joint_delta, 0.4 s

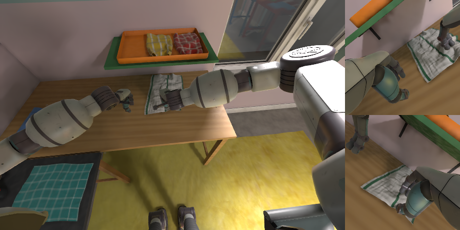R joints 89 33 -114 109 18 -60 98, 660 -13 107, 17 4 -99, 97 17 17, 34, tips 21 31 153, 30 85 154, 6 85 154. L joints 47 53 -57 116 25 -67 57, 638 204 140, 8 -1 -100, -99 6 -8, 37, tips 21 -29 153, 30 -87 155, 6 -87 155. Torso joints 558. Base. Head -6 54. Camera 114 -7 748, 58 -6 -81, -10 -100 0

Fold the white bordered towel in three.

R526548486504579530460507t500497500i500503500m500503500 L522441479446520485470506t500503500i500498500m500497500 B500500500 E500500
